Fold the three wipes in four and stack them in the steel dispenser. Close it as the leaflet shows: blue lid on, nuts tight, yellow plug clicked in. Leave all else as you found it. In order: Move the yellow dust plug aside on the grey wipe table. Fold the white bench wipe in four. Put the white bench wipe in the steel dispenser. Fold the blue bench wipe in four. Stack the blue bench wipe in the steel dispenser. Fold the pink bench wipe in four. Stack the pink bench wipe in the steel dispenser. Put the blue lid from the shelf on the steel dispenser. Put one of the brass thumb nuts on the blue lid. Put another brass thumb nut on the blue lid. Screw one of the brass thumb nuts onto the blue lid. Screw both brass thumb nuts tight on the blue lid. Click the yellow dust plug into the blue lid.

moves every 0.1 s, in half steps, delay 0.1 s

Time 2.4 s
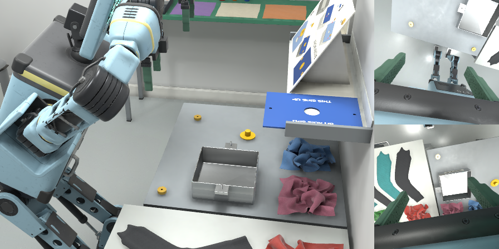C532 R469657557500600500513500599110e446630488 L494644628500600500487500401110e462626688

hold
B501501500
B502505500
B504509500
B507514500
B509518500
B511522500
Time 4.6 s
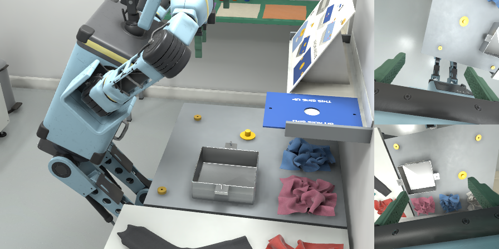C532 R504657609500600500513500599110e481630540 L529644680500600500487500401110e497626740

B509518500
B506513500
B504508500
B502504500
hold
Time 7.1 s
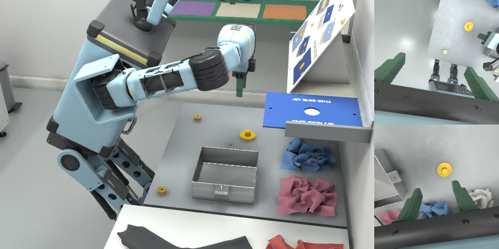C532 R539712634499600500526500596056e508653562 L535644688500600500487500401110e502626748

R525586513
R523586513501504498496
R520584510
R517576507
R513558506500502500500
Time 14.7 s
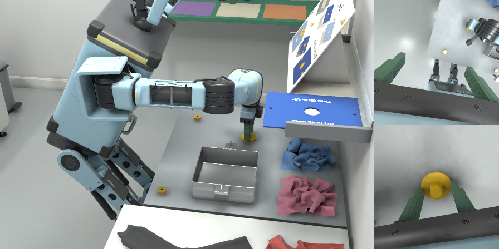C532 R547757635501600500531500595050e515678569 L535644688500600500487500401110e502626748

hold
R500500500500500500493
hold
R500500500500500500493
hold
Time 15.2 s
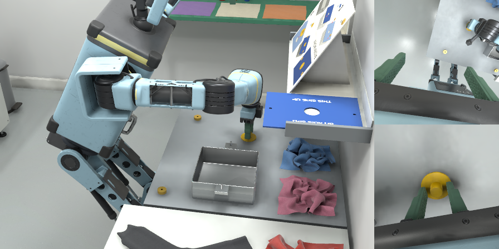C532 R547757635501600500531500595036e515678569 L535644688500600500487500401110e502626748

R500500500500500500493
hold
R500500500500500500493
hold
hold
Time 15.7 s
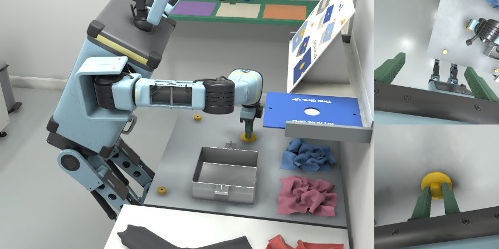C532 R547757635501600500531500595021e515678569 L535644688500600500487500401110e502626748

hold
R500500500500500500493
R500500500500500500504
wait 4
R494486500
R486474498
R474470497
R461476497e495474488
R447484495
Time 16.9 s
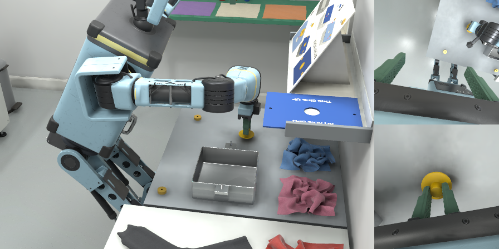C532 R544752635501600500531500595021e514675567 L535644688500600500487500401110e502626749

R433494494
R426498491
R420498490
R416498489
R412500490e493486488
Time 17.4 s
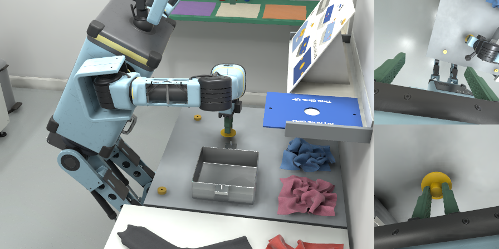C532 R525750633501600500531500595021e512671561 L535644688500600500487500401110e502626749

R412500490
R414500488
R416500487
R420502488
R429510492
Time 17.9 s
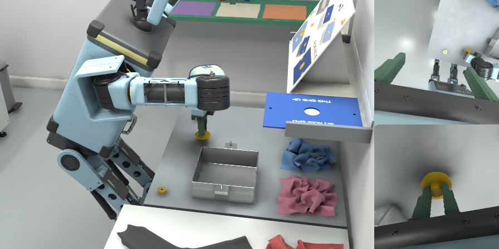C532 R502750630501600500531500595021e510669558 L535644688500600500487500401110e502626749

R441520494e507510512
R458524494
R472520496
R486510498
R496504499
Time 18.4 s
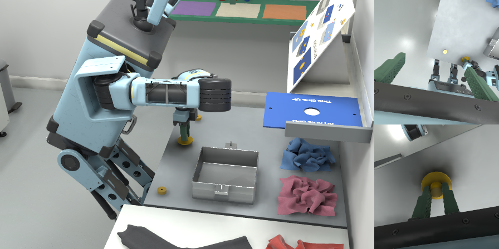C532 R487755628501600500531500595021e512672560 L535644688500600500487500401110e502626748

hold
hold
hold
R500502500
hold
R500504500
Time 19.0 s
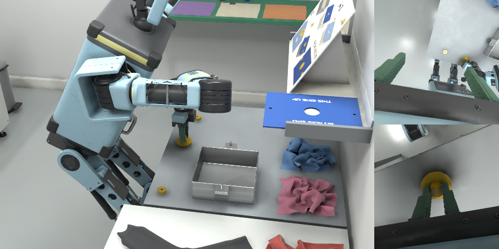C532 R487755628501600500531500595021e512672560 L535644688500600500487500401110e502626748

R500504500
R500506500
hold
R500504500
R500504500
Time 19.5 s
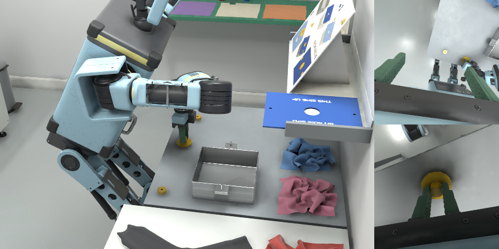C532 R487757628501600500531500595021e512674560 L535644688500600500487500401110e502626748

R500506500
R500500500
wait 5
R500500500500500500521
hold
hold
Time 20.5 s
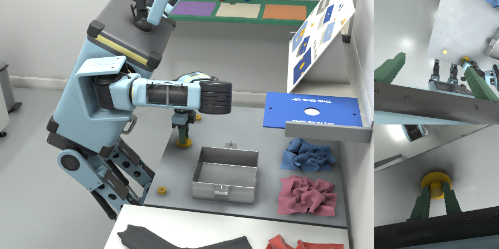C532 R487757628501600500531500595032e512674560 L535644688500600500487500401110e502626748

hold
hold
hold
R504486501 L502512499501500498497
R510470503500498500500 L506526500
R517454507 L511542499499500496493
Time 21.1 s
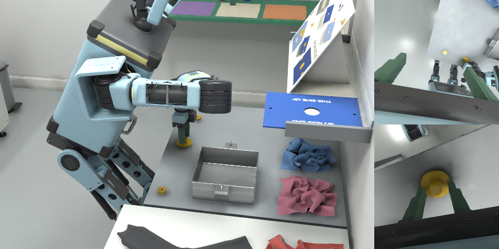C532 R488754628501600500530500595042e512671560 L535647688501600500487500401107e503627749

R524448509499498502497 L516556496498500493484
R539458509500494500500 L518568495498500493500
R551474510499490496500 L520574495500500494491e509526519
R565482512499488496500 L522574496500500494500e512528518
R575484515499488496497 L521572493498500491491e522542517
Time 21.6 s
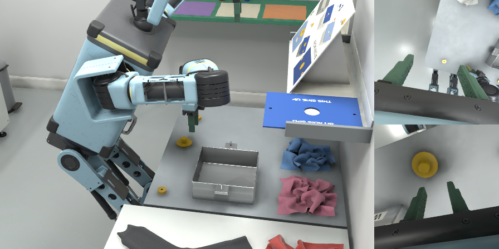C532 R500744631502600500524500597039e510665558 L540665687507600499487500401082e506635755

R583488515499488496500 L523572494498500491500
R589490515500488494500 L523574494498500493491
R594492514500488494500e504496514 L523572492498500493500
R596492515499488496497 L523572492498500491494
R596494515499488496500 L523572492500500492500
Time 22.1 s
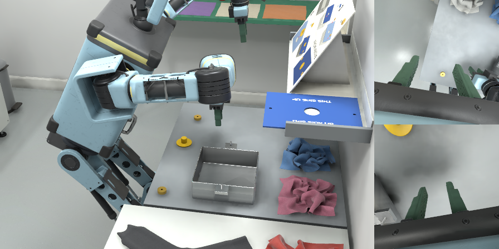C532 R522741635506600500513500599033e510664560 L546683685514599498487500401058e510643757

R594498514500488494500 L523572492500500494495
R590498513500488494500 L523572492498500493500
R586500512500486494500 L523572492498500493495e510524501
R582504511499486496500 L526572491500500494500
R582508511499486496497 L526570489500500494495
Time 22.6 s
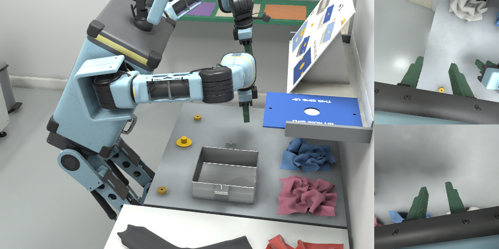C532 R549741639510599500500500600033e514669569 L553705683521598497487500401048e515652757

R582512511501486496497e510514538 L526570489498500493500
R580520510501486496500e509520540 L526570489498500493495
R580522510501486496500 L527570487500500494500
R581526508501486496500 L527570487500500494496
R577528507499488496500 L526566489498500493500e517528484
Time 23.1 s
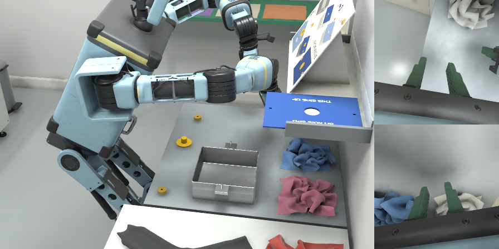C532 R569745641513599502488500599030e516674578 L560723679526596497487500401034e519659755

R568526509499490496500 L524558490498500493500e515524483
R550520506501492496500 L519542493e510514486
R532518503501494496500 L512530495501500498500e508516492
R516506501 L505512495e502506499
R506498502 L502502499499500498497e500500500
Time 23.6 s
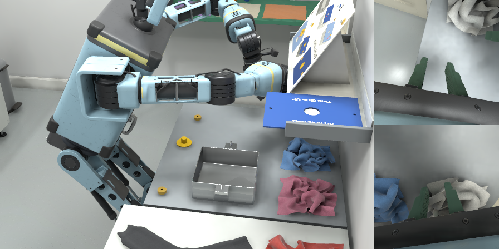C532 R584750643516599503480500598030e517682591 L565735677530595496487500401034e523665751

L498504501500500500497
R502496501500500500500
hold
hold
hold
R500500500
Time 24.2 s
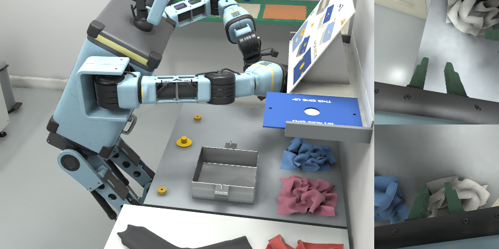C532 R583751642515599503480500598030e517683592 L565735677530595496487500401031e523666751

R502502501
R502506501
R502508501
R502510499
R504510499
R504510501
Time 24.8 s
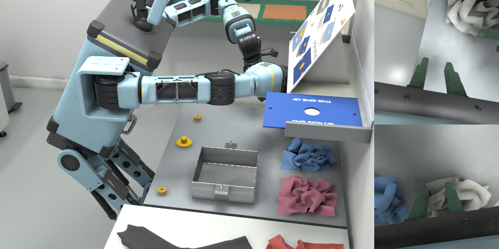C532 R584752642515599503480500598030e517684592 L565735677530595496487500401031e523666751

R504510501
R506510500
R506510500
R506508502
R506508502
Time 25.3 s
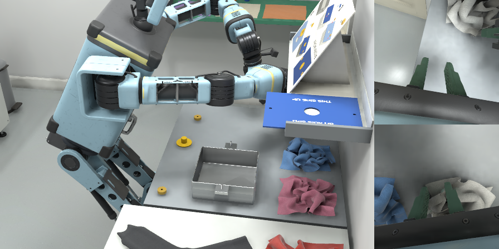C532 R585755642515599503480500598030e517686595 L565735677530595496487500401031e523666751

R508508502
R510506501
R508506500
R506508502
R506508502
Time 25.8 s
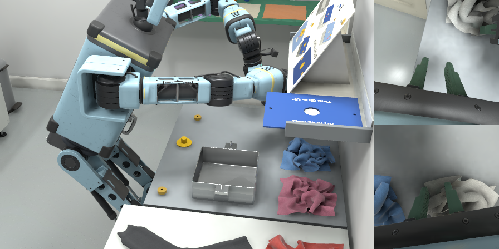C532 R588757643515599503480500598030e516689599 L565735677530595496487500401031e523666751

R504508501
R502510501
R500512500
R500512500
R500500500
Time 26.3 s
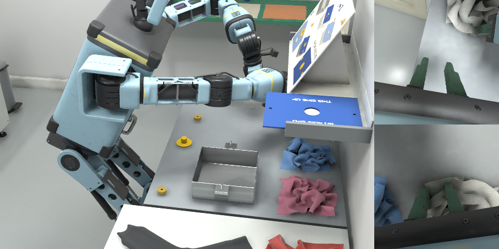C532 R588760643515599503480500598030e515690601 L565735677530595496487500401031e523666751

hold
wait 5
R500502500
R501504498
hold
R500506500500500500496
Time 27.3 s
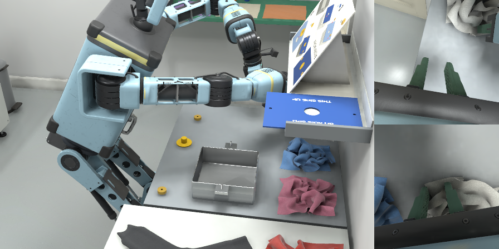C532 R588760643515599503480500598030e515690601 L565735677530595496487500401031e523666751

hold
hold
R500508500
hold
hold
R500506500
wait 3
R500508500
hold
hold
R500506500
hold
hold
R500508500
hold
hold
R500506500
hold
hold
R500508500
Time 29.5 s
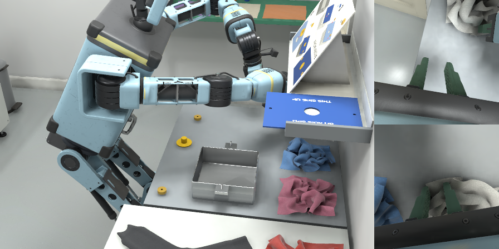C532 R588760643515599503480500598026e515691602 L565735677530595496487500401031e523666751

hold
hold
R500506500
hold
hold
R500508500
hold
hold
R500506500
hold
hold
R500508500
hold
hold
R500506500
hold
hold
R500508500
hold
R500506500
hold
R500508500
hold
hold
R500506500
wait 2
R500508500500500500495
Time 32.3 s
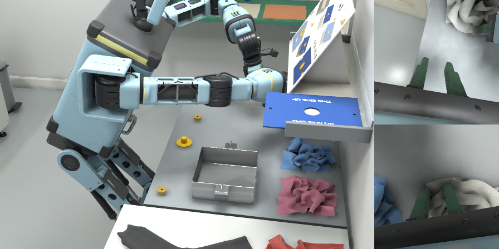C532 R588760643515599503480500598026e515691602 L565735677530595496487500401031e523666751

hold
hold
hold
R500506500500500500496
hold
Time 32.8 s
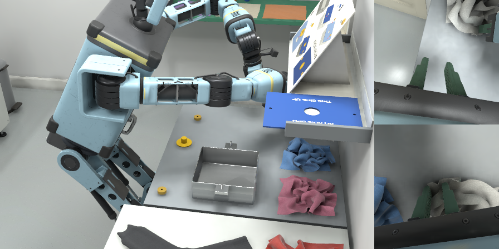C532 R588760643515599504480500598017e515691602 L565735677530595496487500401031e523666751

R501508498500500500497
hold
hold
R500506500498500499497
hold
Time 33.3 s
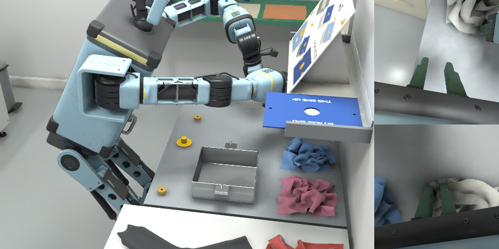C532 R588760643516599504480500598012e515691601 L565735677530595496487500401031e523666751

R498508499500500500500
R498508499500500500497
hold
R500506500
R501506498499500502495
